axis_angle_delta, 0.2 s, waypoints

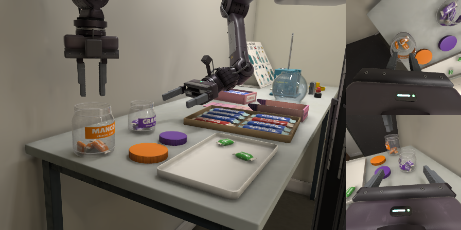R 378 -131 85, 75 61 -25, 63 -78 0, 110. L 567 104 146, 0 0 -100, -91 -41 0, 31. Base. Camera 364 770 265, 3 -97 -24, -100 -4 3

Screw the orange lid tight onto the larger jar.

right position: 0.0 0.0 0.0; rotation: -0.97 0.23 0.11 0.1
left position: -1.5 1.3 -0.1; rotation: 0.02 0.02 1.00 3.2; gripper: 7.1
base: 0.0 0.0 0.0
